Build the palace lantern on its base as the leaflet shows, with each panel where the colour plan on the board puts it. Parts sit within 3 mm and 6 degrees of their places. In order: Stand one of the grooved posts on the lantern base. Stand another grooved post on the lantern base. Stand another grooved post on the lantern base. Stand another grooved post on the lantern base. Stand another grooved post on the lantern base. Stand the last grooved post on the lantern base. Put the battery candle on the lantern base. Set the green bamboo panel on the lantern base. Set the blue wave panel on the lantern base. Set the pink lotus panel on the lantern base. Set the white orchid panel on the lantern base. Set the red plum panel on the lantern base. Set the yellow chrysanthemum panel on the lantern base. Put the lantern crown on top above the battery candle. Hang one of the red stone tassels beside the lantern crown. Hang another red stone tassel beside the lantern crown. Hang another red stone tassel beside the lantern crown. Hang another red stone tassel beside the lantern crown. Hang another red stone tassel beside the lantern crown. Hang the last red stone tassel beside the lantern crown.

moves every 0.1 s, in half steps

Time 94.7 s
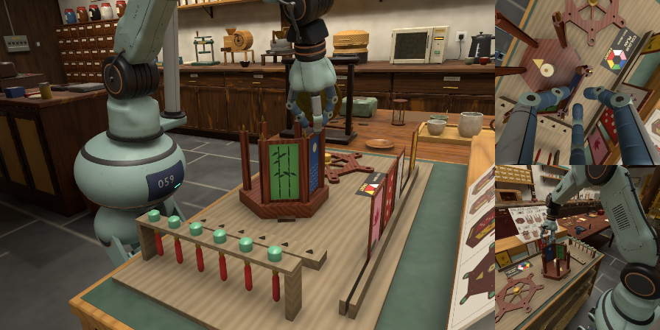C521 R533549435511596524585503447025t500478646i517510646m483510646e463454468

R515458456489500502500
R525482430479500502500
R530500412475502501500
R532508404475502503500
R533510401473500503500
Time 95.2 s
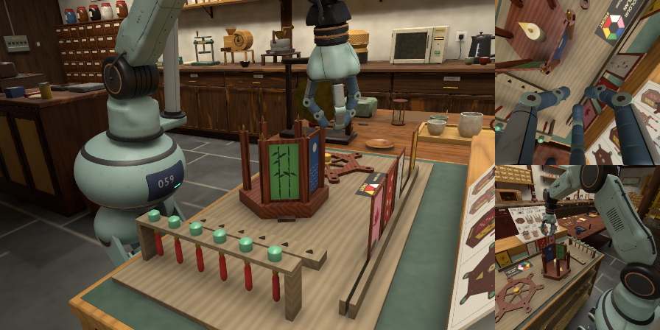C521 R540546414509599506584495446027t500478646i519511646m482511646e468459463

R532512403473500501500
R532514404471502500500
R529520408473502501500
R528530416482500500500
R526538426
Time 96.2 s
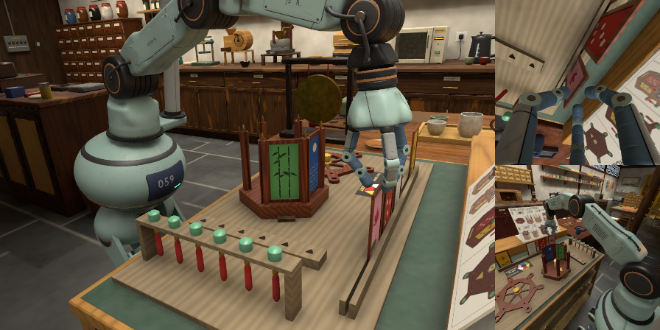C521 R550563382508599486584486448027t500479646i519511646m482511646e481488447

R500530500500500500500
R500516500
hold
hold
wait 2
Rt500504500i496498500m504497500
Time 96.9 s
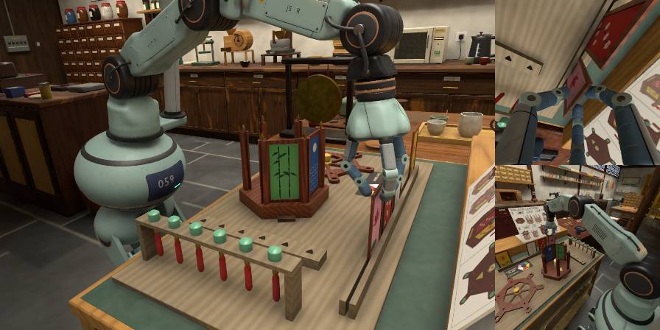C521 R550566382508599486584486448027t500479646i519511646m482511646e481489447

hold
Rt500504500i496498500
Rt500504500i496498500m504498500
Rt500504500i496498500m504498500
Rt500504500i496497500m504498500
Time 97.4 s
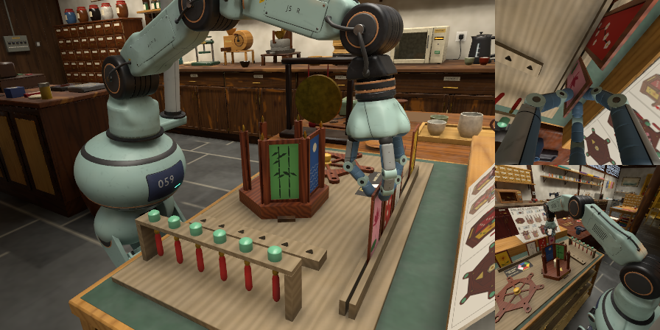C521 R550566382508599486584486448014t500485646i513508647m487507647e481489447

Rt500504500i496497500m504497500
Rt500504500i496497500m504497500
Rt500504500i495497500m504497500
Rt500499500i495497500m500500499
Ri495497500
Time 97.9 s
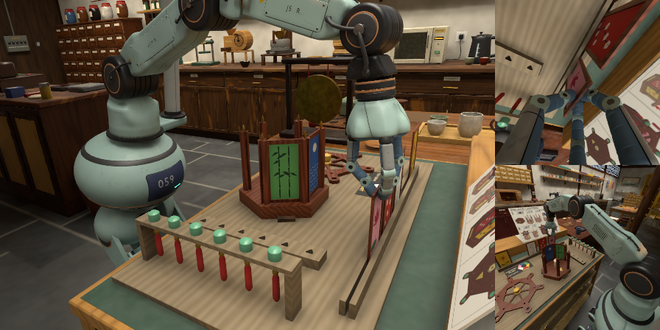C521 R550566382508599486584486448006t500488647i508505648m491505647e481489447

Rt500504498i496497497m505497497
Rt500509497i492495494m510494496
Rt500513494i488492490m514491492
R500492500i487492491m514491492
R500480500
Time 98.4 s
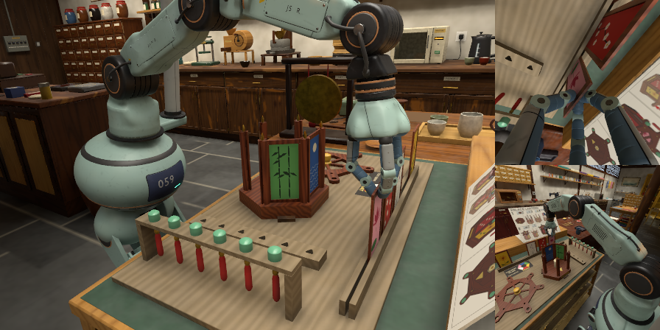C521 R550566382508599486584486448001t500489646i506504646m494504646e481489447

R500466500
R500454502m512492492
R497444514500496502500
R496436532501488504500
R492428549503480505500
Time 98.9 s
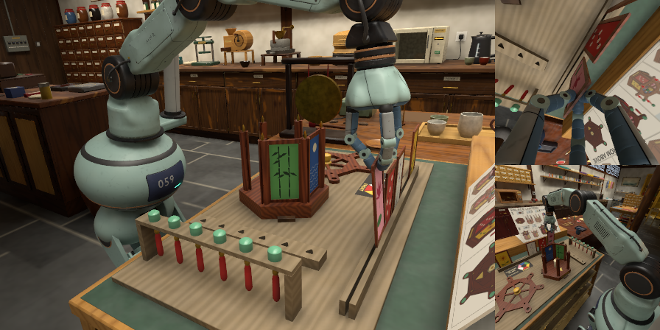C521 R550553385508599486586487451001t500489646i506504646m495504646e479482450

R487422563503474507500
R486416569503472507500
R485416571503472507500
R485414571502472509500
R485416571504472509500
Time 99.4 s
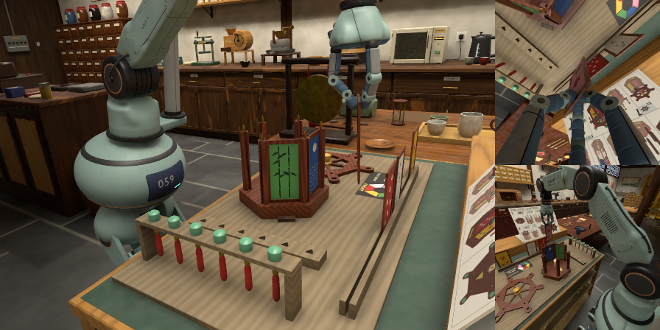C521 R546531403505599489596492474001t500489646i506504646m495504646e473465461

R485418571504472509500
R487418573504472509500
R484432576503470507500
R483458580501468504500
R482478586502466502500
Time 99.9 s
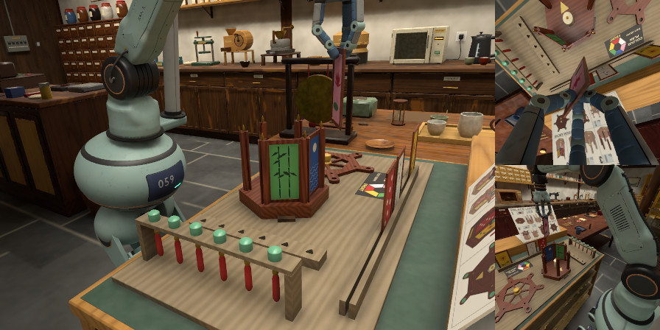C521 R542512424502600492600499502001t500489646i506504646m495504646e466453473

R479492590502464502500
R479500592502462502500
R478502596502462502500
R479504590502464500500
R482506578502466500500
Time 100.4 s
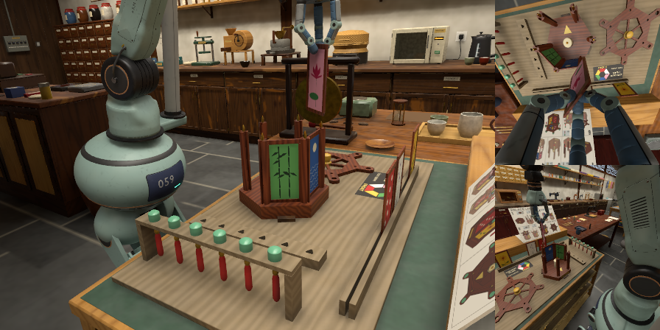C521 R536512448503600493594500535001t500489646i506504646m495504646e454443485

R486510558502474500500
R491516533500488500500
R497516514
R499508504502500500500
hold
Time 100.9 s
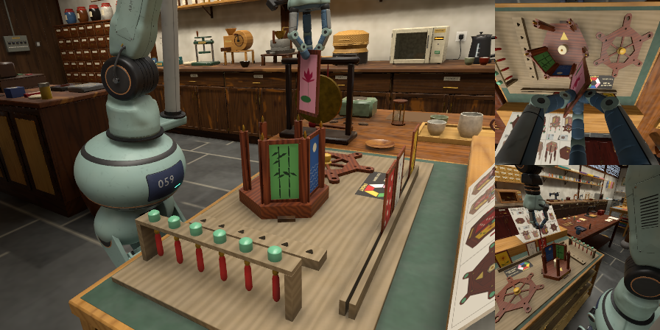C521 R534515457504600493589500546001t500489646i506504646m495504646e450441488

hold
hold
hold
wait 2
R500510500498502498500
R500520500499504496500
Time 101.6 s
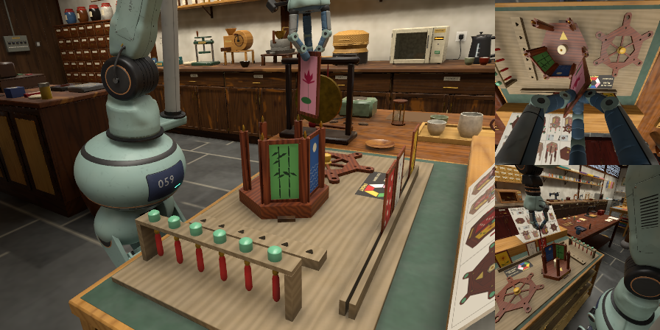C521 R534517457505600493589499545001t500489646i506504646m495504646e450441488

R500522500499502496500
R500522500
hold
R500504500
hold
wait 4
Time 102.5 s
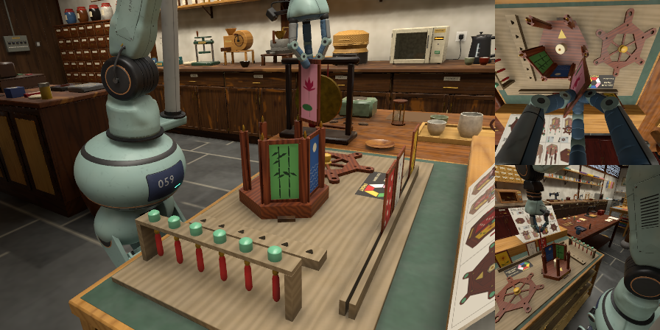C521 R534520457506600493589498545001t500489646i506504646m495504646e449440488

R500508500
R500518500500502500500
R500526500
R500534500
R500550500
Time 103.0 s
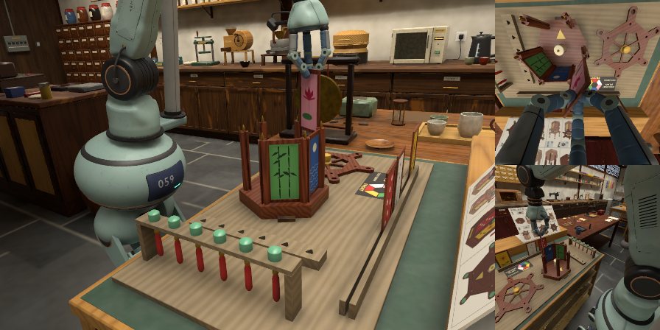C521 R534527457506600493590498544001t500489646i506504646m495504646e451441487

R500566500
R500578502
R500582502
R500582500
R498578500
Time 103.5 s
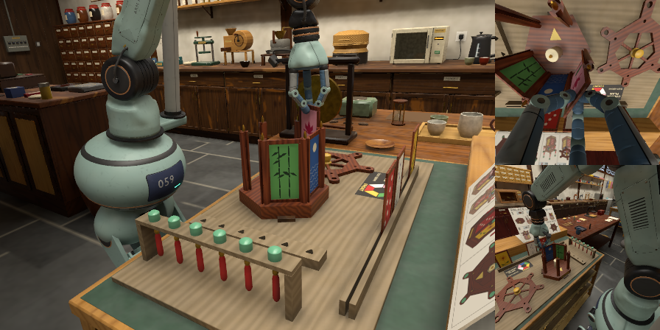C521 R534548457506600493590498544001t500489646i506504646m495504646e457444485

R500560500
R500544500
R498530500
R500520500
R500510500
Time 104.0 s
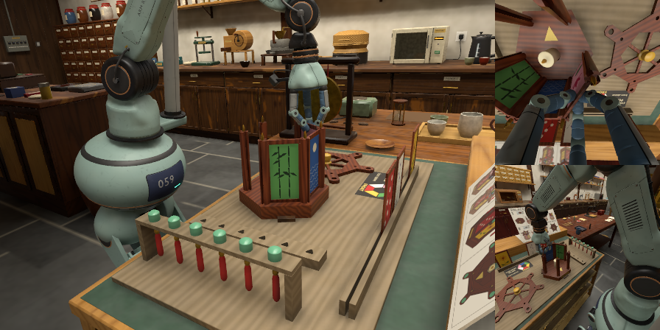C521 R534558457506600493590498544001t500489646i506504646m495504646e462447484

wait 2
Rt500508496i491494494m509494494
R500498500t500503499i497498498m503498498
R500496500t500499500i501501500m499501500
R500494500t500497500i503502500m497502500
R500486500t500495500i504502500m496502500
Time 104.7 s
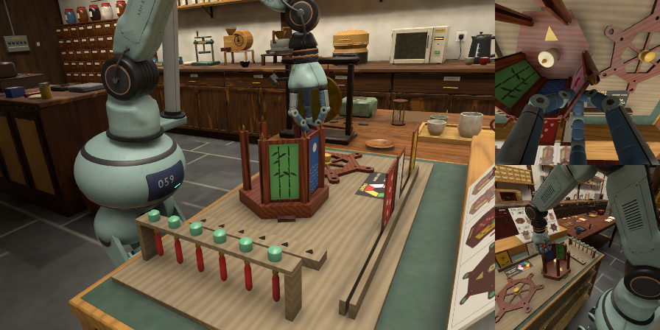C521 R534558457506600493590498544005t500487647i508505647m493506646e462447484

R500472500t500489499i510505500m489505500
R502452498t500492500
R507438495t500496500i508504500
R517454487500508500500m496502501
R529478477500520498500
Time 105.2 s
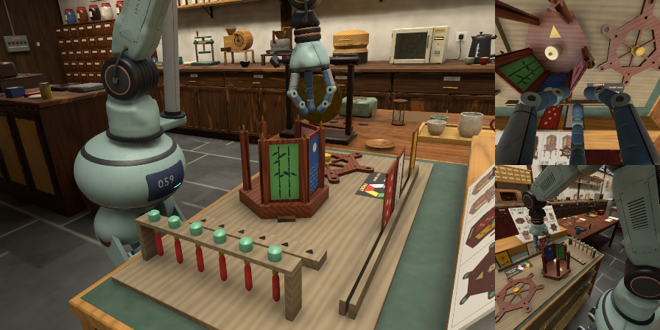C521 R536546456506600493591497542026t500478647i518510646m483510646e458445485

R534496474503528496500
R532500474503534495500m499500500
R532502472503536495500
R537504469503536495500
R539506467503536495500
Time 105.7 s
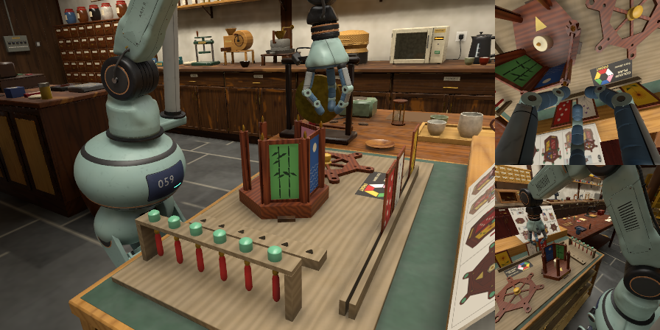C521 R545545448508599493599493513027t500478647i519511646m482511647e465450481

R541506468503536496500
R541504468501536494500
R541504468501536494500
R539506467503536495500
R541506468503534495500
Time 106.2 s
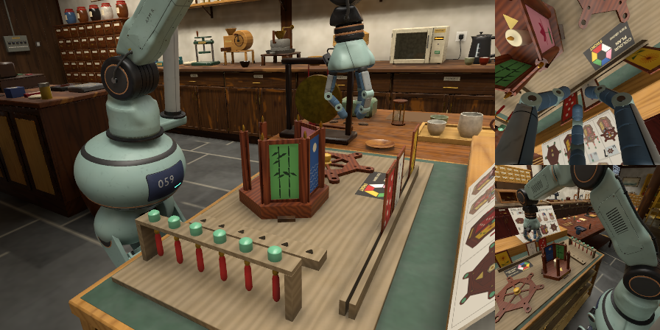C521 R556547439510599493597489478027t500478647i519511646m481511647e474458476

R539506469501534494500
R537508469501536494500
R535508470503534495500
R537512471503530496500
R544522466500518498500
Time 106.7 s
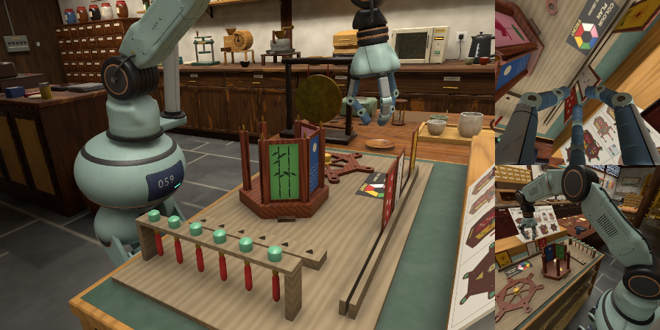C521 R567549431511599493585486449027t500478647i519511646m481511647e482469471

R551534461
R547542463
R534544472
R517546485
R507546495
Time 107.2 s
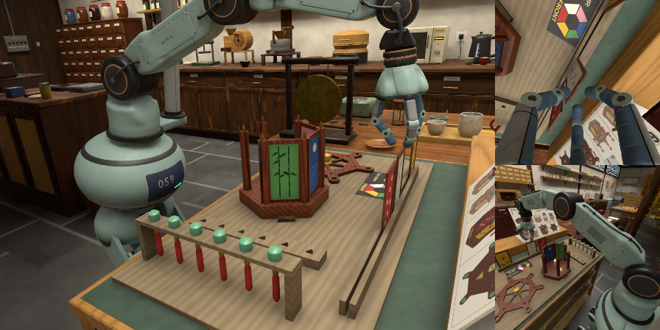C521 R577560423511599492584486447027t500478647i519511646m481511647e492487465

R500538498
R500532500
R500516500
R500504500
hold
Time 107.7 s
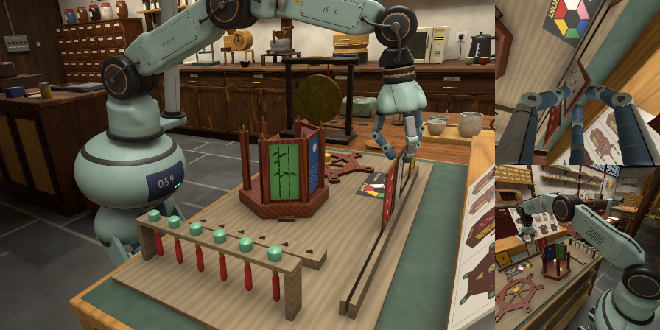C521 R577566423512599492584486447027t500478647i519511646m481511647e493488465

hold
R500500500
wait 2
Rt500505500i496498500m504498500
hold
Rt500505500i496498500m504498500
Rt500505500i496497500m504497500
Rt500505500i496497500m504497500
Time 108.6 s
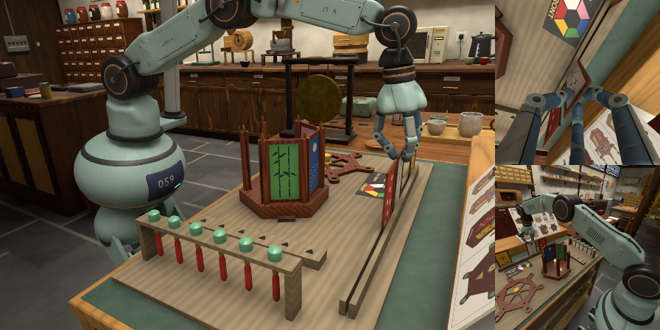C521 R577566423512599492584486447017t500484647i515509647m486509647e492488465

Rt500505500i496497500m504497500
Rt500505500i496498500m505497500
Ri495498500m505498500
Rt500500499i495497500m505497500
Ri495496499m506496499
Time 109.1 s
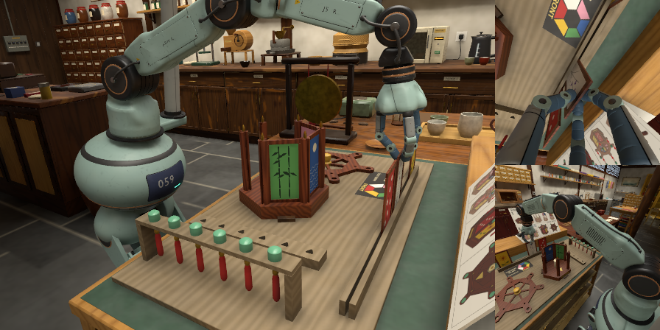C521 R577566423512599492584486447007t500489647i509506647m491506648e492488465

Ri495496499m506496499
Rt500505498i496497497m504497497
Rt500510496i491495494m508494494
Rt500514494i487492490m513492490
R500494500
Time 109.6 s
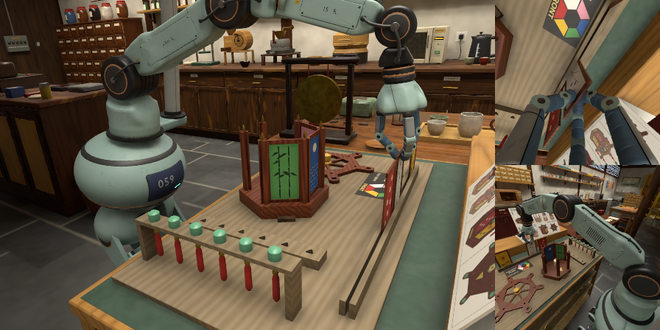C521 R577566423512599492584486447001t500489646i506505646m494504646e492488465

R500482500
R500468498i488492492
R500458498
R493448503500504500500
R483438513502510500500
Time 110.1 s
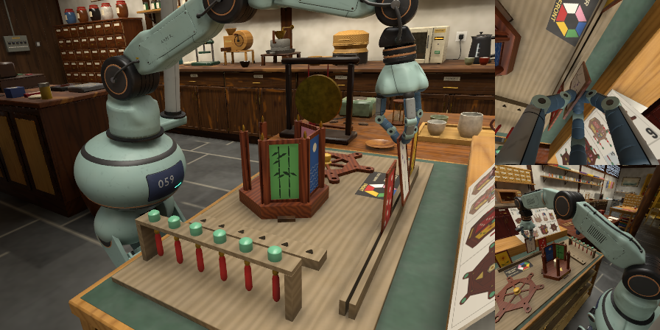C521 R576555424512599492582486445001t500489647i506505646m495505646e491485466

R471430523504516503500
R461420529505520505500
R457412532507522507500
R454410533507524507500
R456414534507522507500
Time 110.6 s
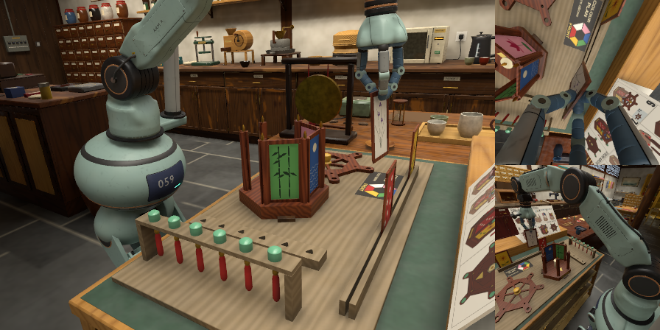C521 R565533432506600495570492430001t500489647i506505646m495505646e483470470

R456412534507522507500
R454416533507524507500
R452418535507524506500
R449434539505526505500
R442458543503530505500
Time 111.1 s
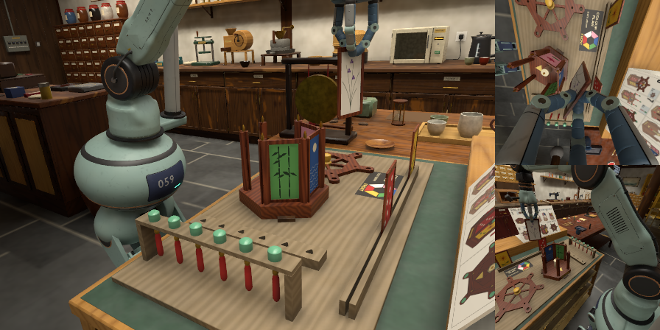C521 R551513441501600499553498415001t500489647i506505646m495505646e473457476

R435480546502532502500
R433494549502534500500
R430500551502536500500
R430502551502536502500
R430500551500534502500
